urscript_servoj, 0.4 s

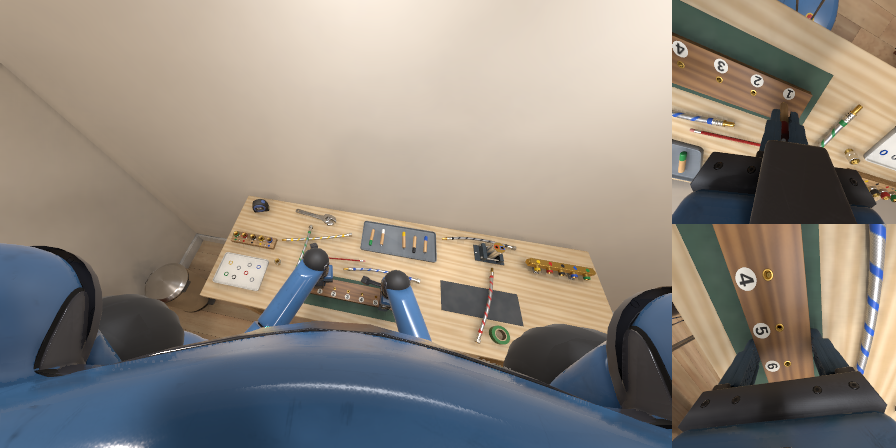R joints -13 -20 102 0 -83 110, 296 -166 20, 0 0 -100, 99 -13 0, 70. L joints -29 -11 106 0 -95 -146, 329 79 76, 0 0 -100, -9 100 0, 13. Torso joints 830. Base. Camera 96 5 920, 50 3 -86, 7 -100 0
servoj([-0.2238, -0.3460, 1.7883, -0.0004, -1.4427, 1.9262]) # right
rq_move(66) # right
servoj([-0.5058, -0.1975, 1.8468, -0.0042, -1.6522, -2.5469]) # left
rq_move(220) # left
set_torso([0.830])
set_base([0.000, 0.000, 0.0000])

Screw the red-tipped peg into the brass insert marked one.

servoj([-0.2241, -0.3448, 1.7781, -0.0002, -1.4327, 1.9291]) # right
rq_move(98) # right
servoj([-0.4998, -0.1941, 1.8436, 0.0051, -1.6559, -2.9514]) # left
rq_move(191) # left
